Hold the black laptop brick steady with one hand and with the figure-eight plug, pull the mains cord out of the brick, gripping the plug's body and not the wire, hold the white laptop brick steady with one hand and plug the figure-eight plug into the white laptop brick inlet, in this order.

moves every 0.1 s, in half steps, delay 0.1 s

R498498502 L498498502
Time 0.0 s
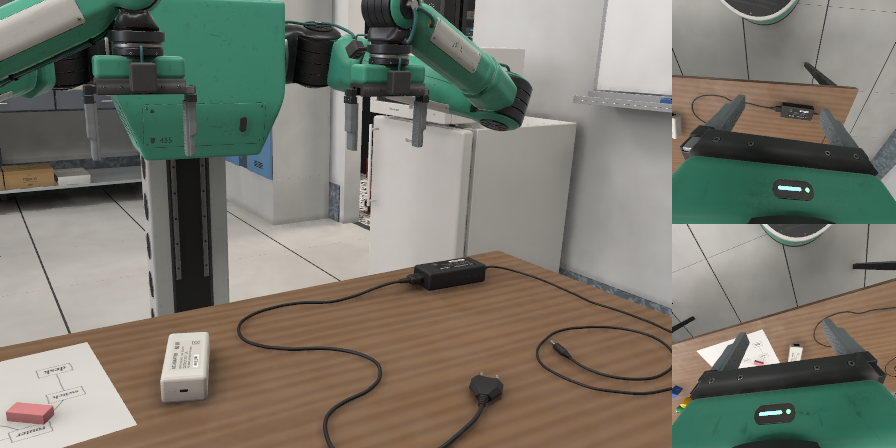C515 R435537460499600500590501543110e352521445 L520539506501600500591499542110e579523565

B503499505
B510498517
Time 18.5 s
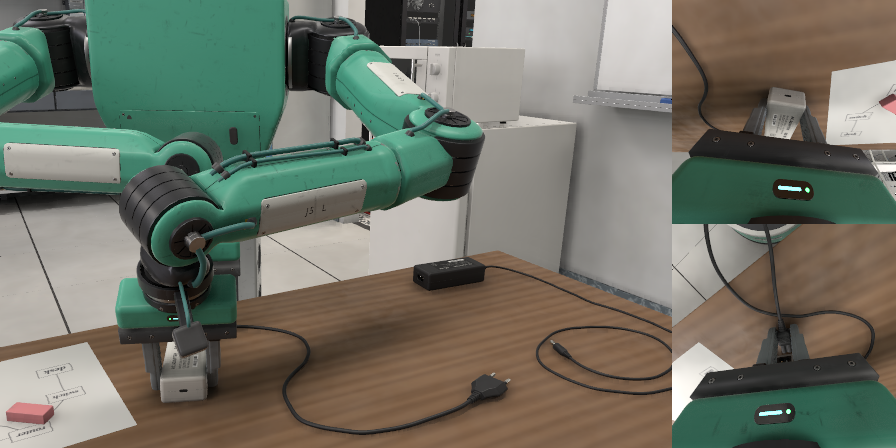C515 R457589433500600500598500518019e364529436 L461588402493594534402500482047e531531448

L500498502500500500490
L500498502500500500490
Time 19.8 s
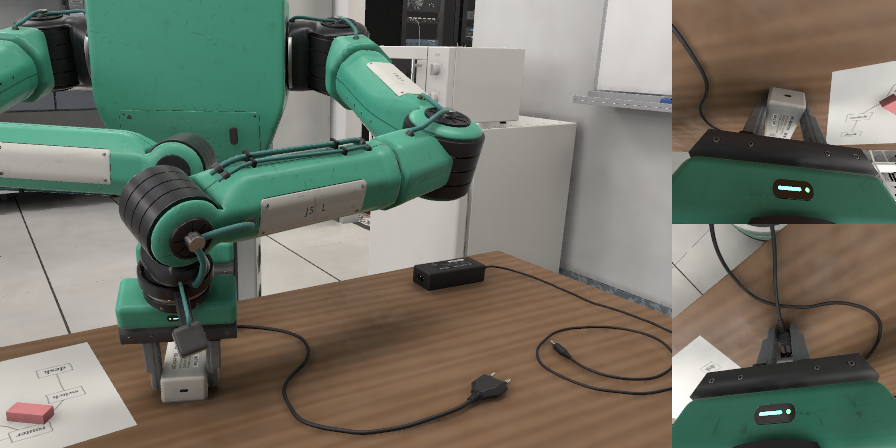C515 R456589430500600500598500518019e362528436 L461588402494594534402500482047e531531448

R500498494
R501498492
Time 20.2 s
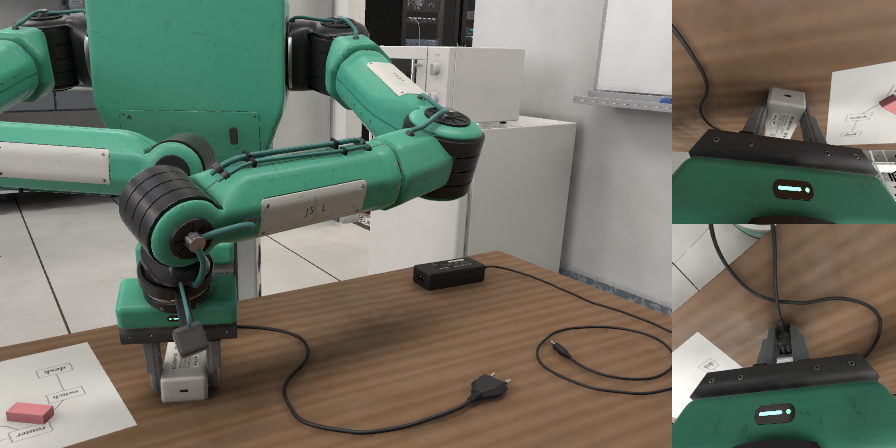C515 R456589429500600500598500519019e363528436 L461587402494594534402500482047e531531448

hold
L498498506
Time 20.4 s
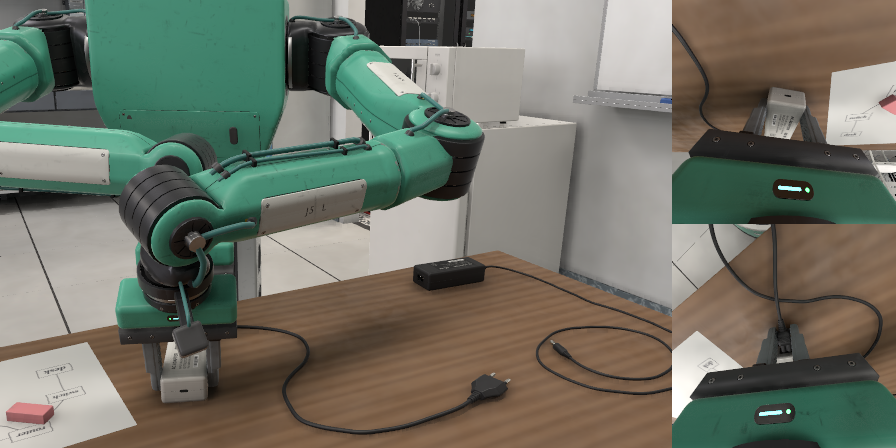C515 R456589428500600500598500519019e363528436 L461587402494594534402500482047e531531448

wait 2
R500500494 L497498508
R501500490 L497498510
R501500486498502500500 L497498512
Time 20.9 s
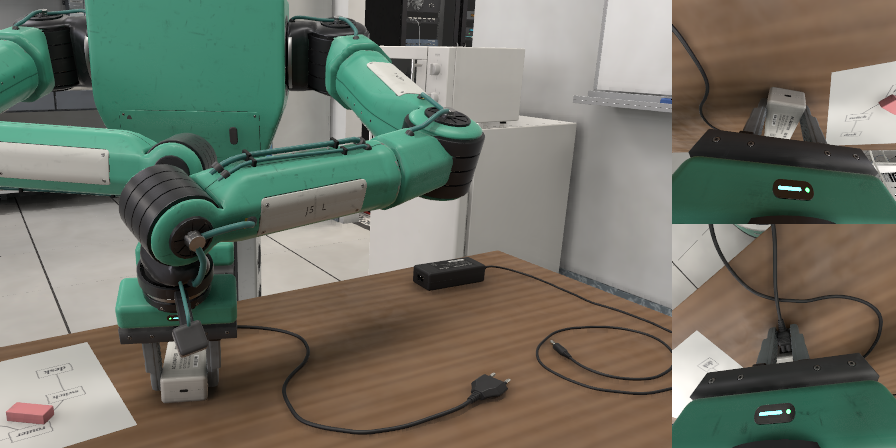C515 R456589428500600500598500519019e363528436 L461587402494594533402500482047e531531448

R501500484496502500500 L495498514
R501498482 L495500516
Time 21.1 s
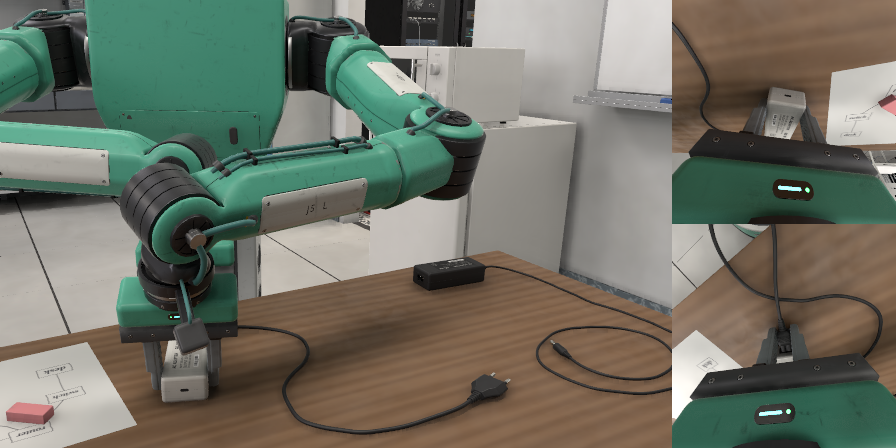C515 R456589428500600501598500519019e363528436 L462587401494594533402500481047e532531448

R501498484 L495500516
R501498484 L495500516
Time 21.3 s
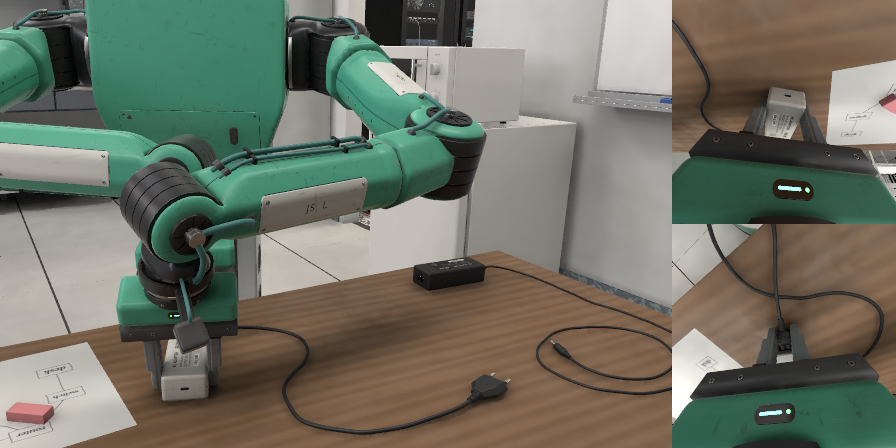C515 R456589427500600501598500518019e364528436 L462587402494594533402500481047e532531448

R501498480
R502498478
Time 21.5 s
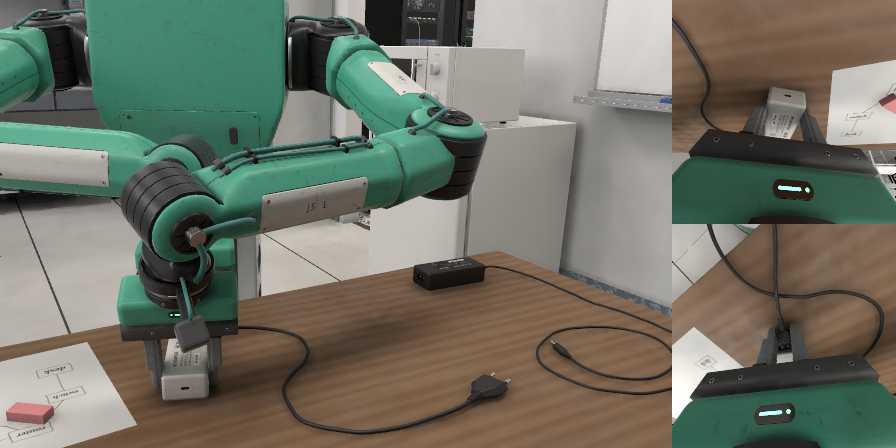C515 R456589427500600501598500518019e364528436 L462587402494594532402500481047e532531448

R502498478
R502498478
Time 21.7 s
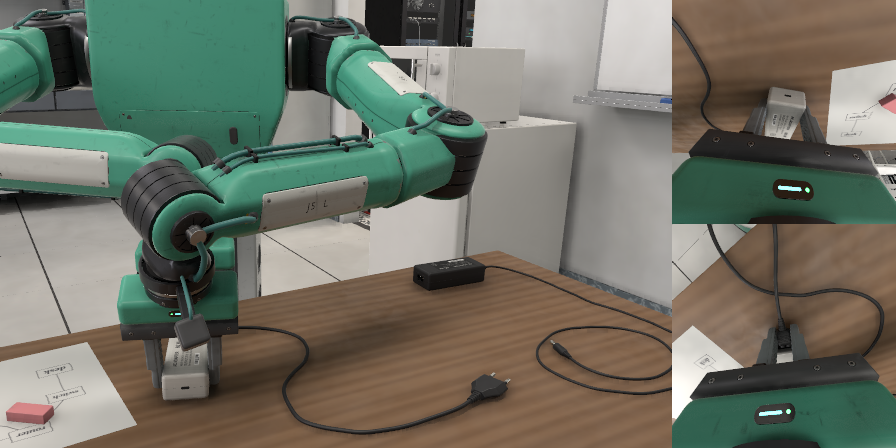C515 R457589426500600501598500519019e364528436 L462587402494595532402500481047e532531448

R501498480
R501498482
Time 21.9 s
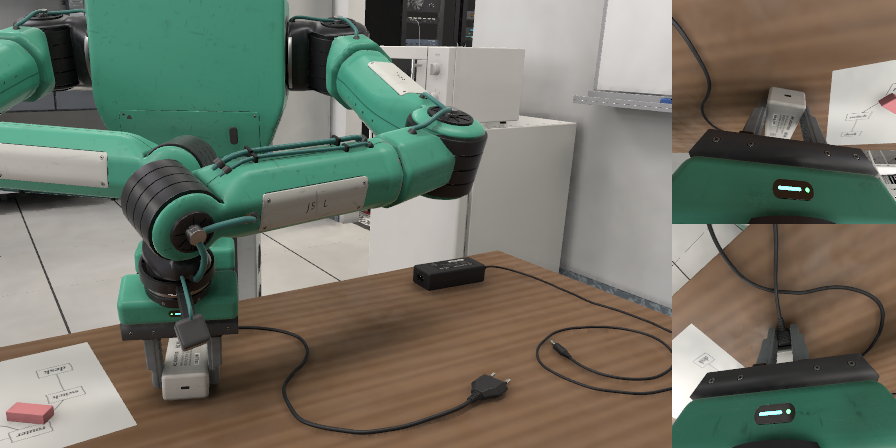C515 R457589425500600501598500518019e364527436 L462587402494595532402500481047e532531448

hold
R501498488 L493504514
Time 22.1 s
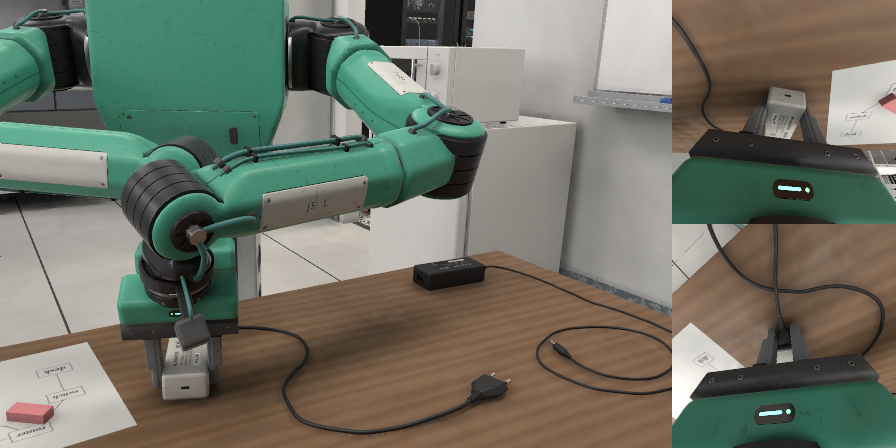C515 R457589425500600501598500519019e364527436 L462587402494595532402500481047e532531448

R498496494 L495504510
R498496500 L496502506
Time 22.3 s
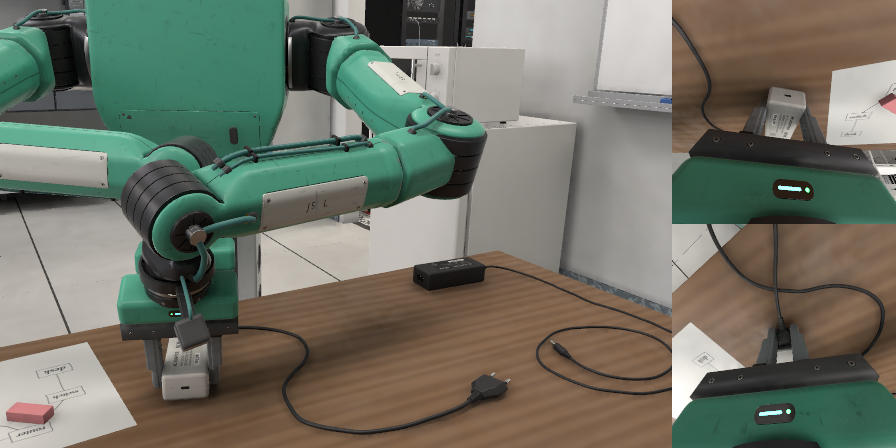C515 R457589425500600501598500519019e364527436 L462587402494595532402500481047e532531448

R498498506498500500500 L498502504
R497498508 L498500502
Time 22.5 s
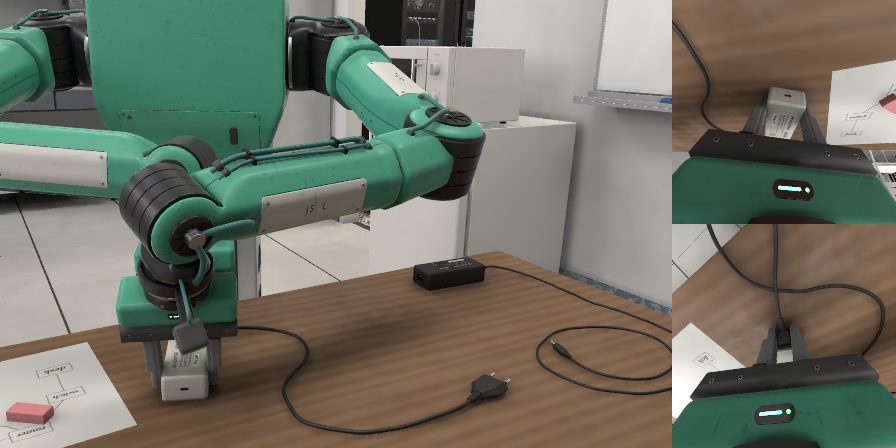C515 R457589425500600500598500518019e364527436 L461587402494594534402500482047e531531448

hold
hold
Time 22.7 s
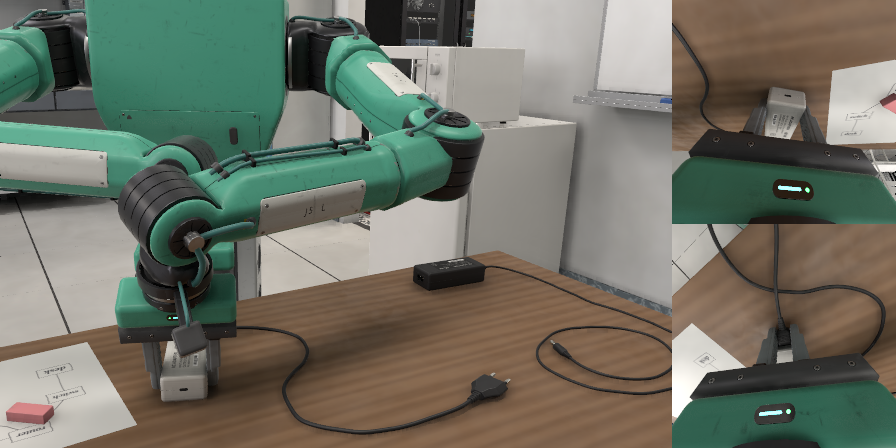C515 R457589425500600500598500518019e364527436 L461587402494594534402500482047e531531448

hold
R500498504500500498533 L500498500498498500533
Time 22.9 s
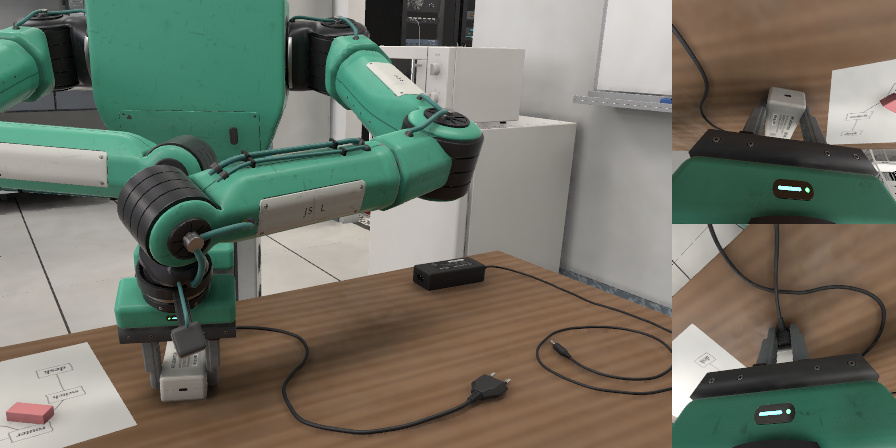C515 R456589425500600500598500518019e364527436 L461587402494594535402500482047e531531448

hold
L500498500498500500500
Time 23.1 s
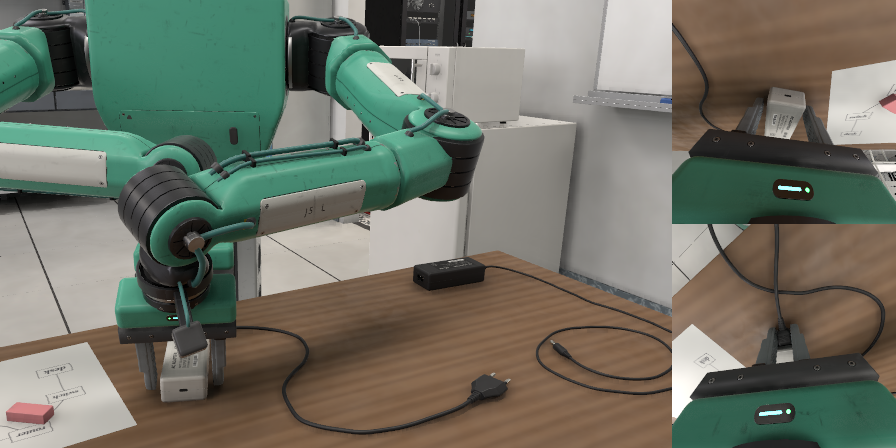C515 R457589426500600501598500518031e364527436 L461587402494594534402500481070e531531448

hold
hold
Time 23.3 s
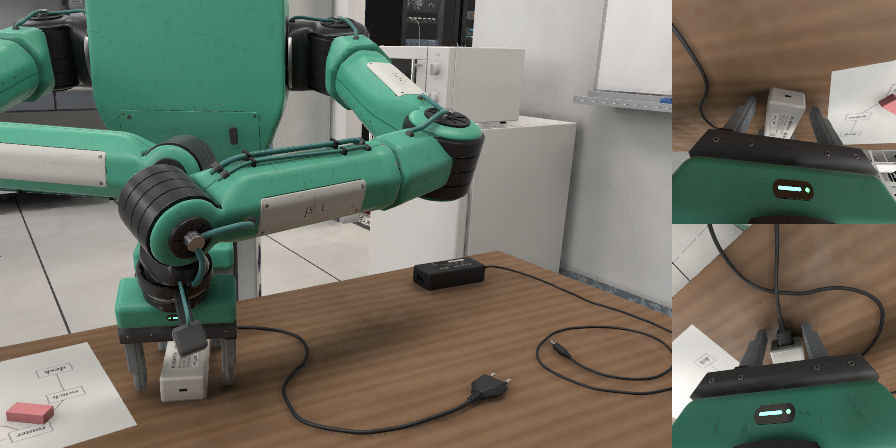C515 R457589426500600500598500518052e363528436 L461587402494594534402500482080e531531448

hold
R500486502 L500488502e498488496
R500468502 L500468502
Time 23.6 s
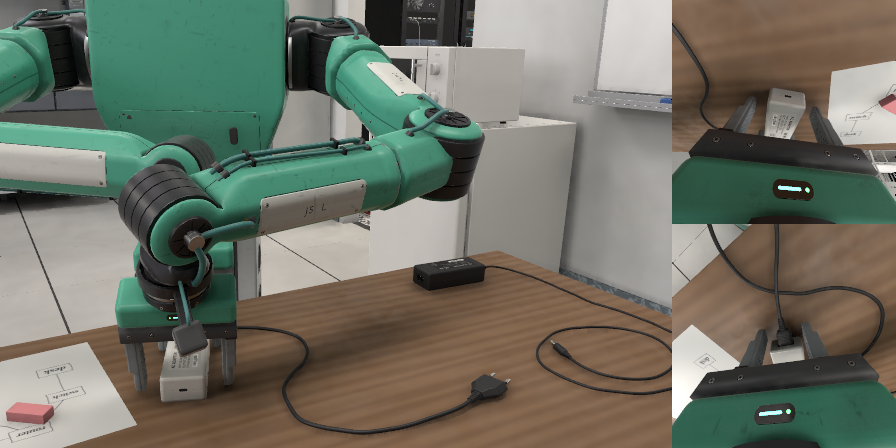C515 R457589426500600500598500518052e363528436 L461587402494594534402500482080e531531448

R500442504 L500442500
R497420508 L500420496
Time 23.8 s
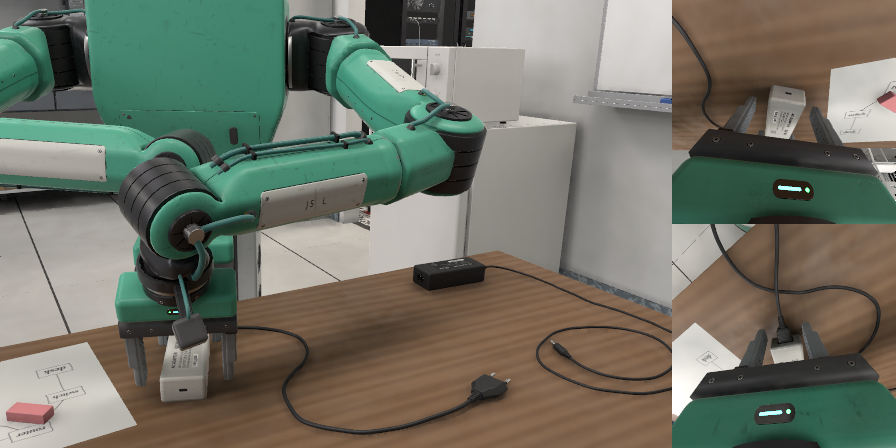C515 R457586426500600500598500518052e363526436 L461585402494594533402500482080e532529448

R497410518 L501410486
R494412530 L504412474
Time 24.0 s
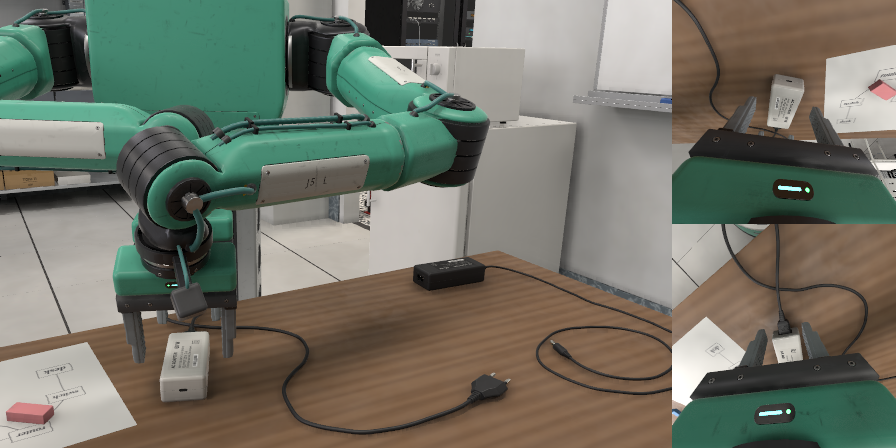C515 R457580426500600500598500518052e363522435 L461579401494594533402500482080e532525447

R493428536 L504428470
R494450528 L504448474e481458487
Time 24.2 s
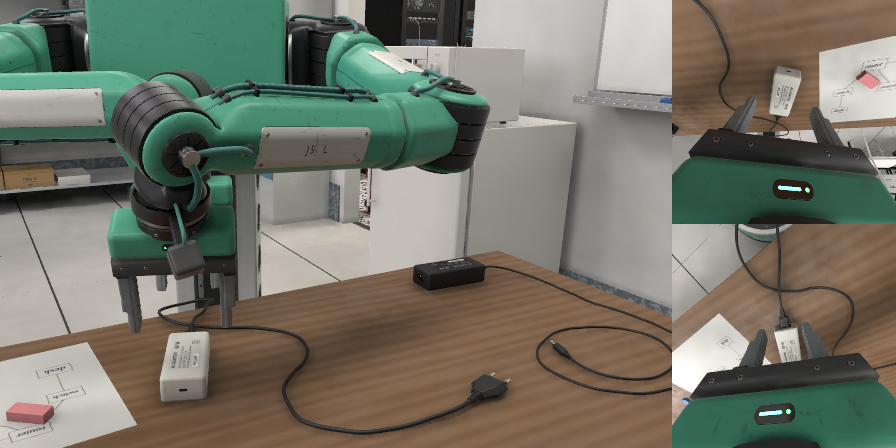C515 R456568429501600500598499518052e362517434 L462567398493594533402500482080e531521446

R497470518 L503470484e489464491
hold
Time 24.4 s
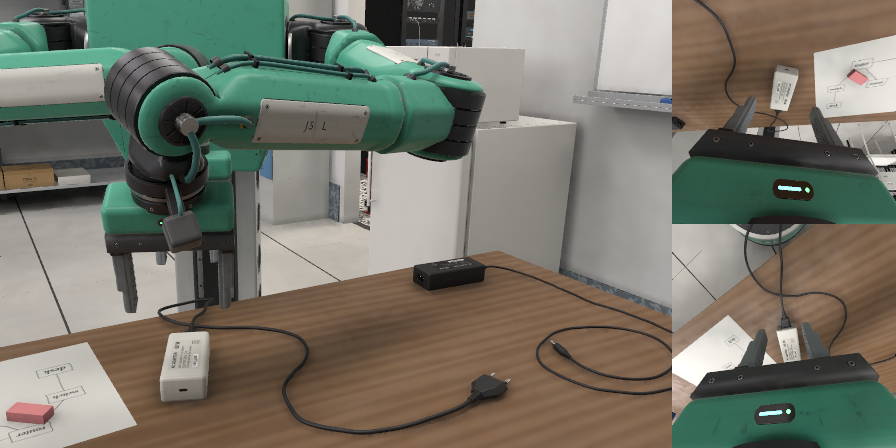C515 R455563432500600500598500518052e362514434 L462561395493594534402500482080e529517444

hold
hold
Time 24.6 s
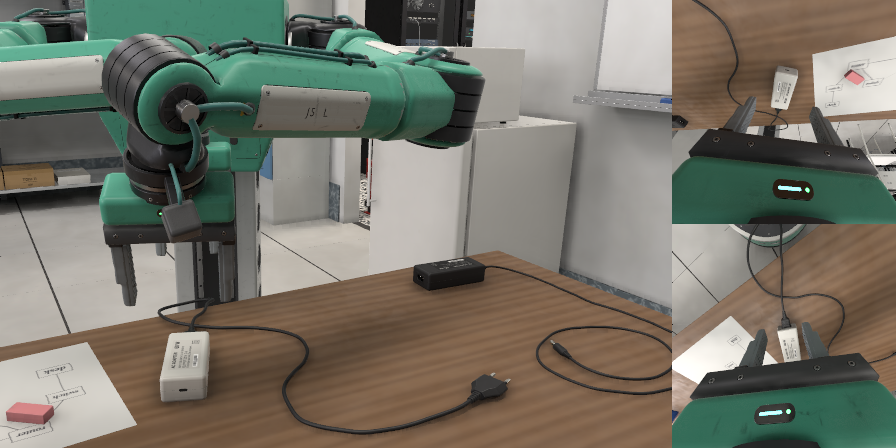C515 R455561433500600500598500518052e362514434 L463560394494594534402500482080e529514444

hold
hold
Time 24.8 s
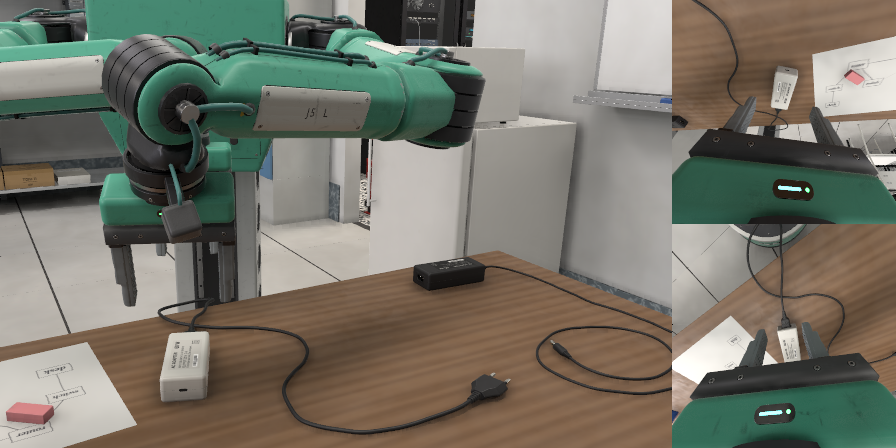C515 R455561433500600500598500518052e362514434 L463560394494594534402500482080e529514444

hold
hold
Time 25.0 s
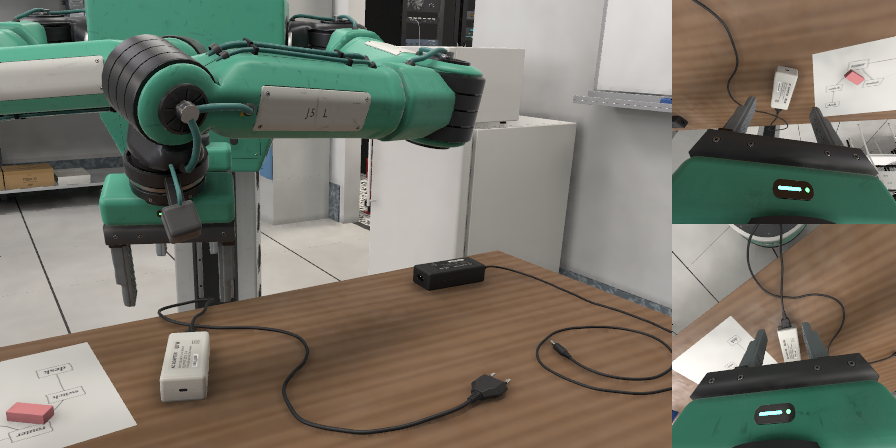C515 R455561433500600500598500518052e362514434 L463560394494594534402500482080e529514444

hold
hold
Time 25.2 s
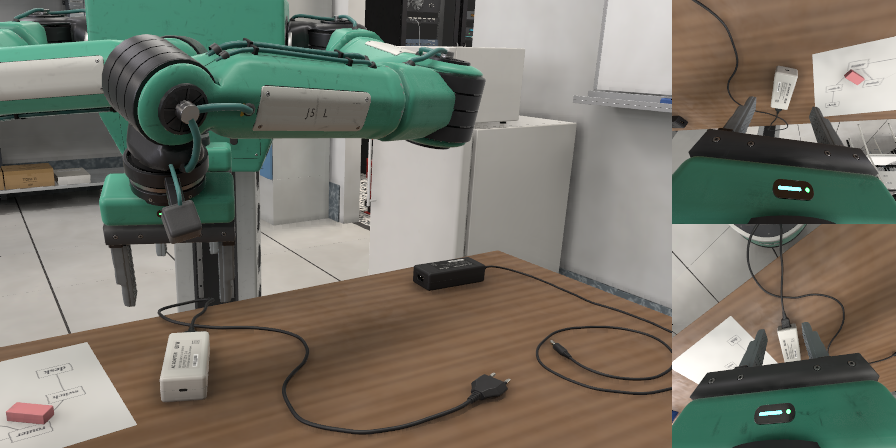C515 R455561433500600500598500518052e362514434 L463560394494594534402500482080e529514444

hold
hold
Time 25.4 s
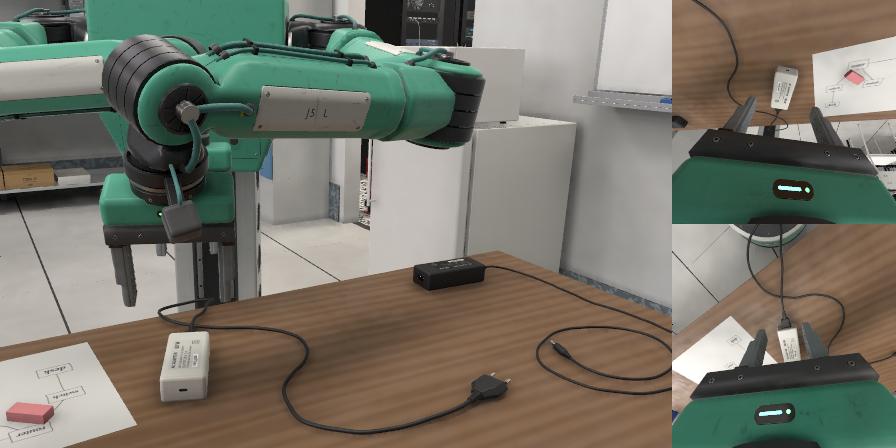C515 R455561433500600500598500518052e362514434 L463560394494594534402500482080e529514444

done
